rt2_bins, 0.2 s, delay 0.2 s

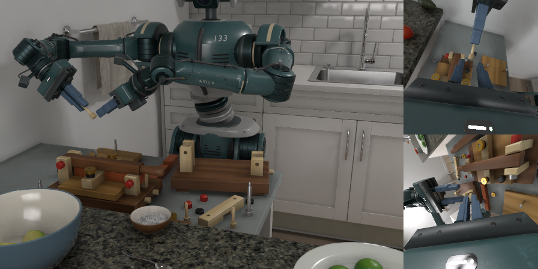R 499 -218 244, 0 76 -65, 0 -65 -76, 6. L 499 -146 234, 0 -82 -57, -100 0 0, 29. Base. Camera 1507 474 543, -90 -31 -31, -32 95 -1

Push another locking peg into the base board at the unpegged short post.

0 128 128 128 128 128 128 255 128 123 124 128 128 128 187 128 128 128
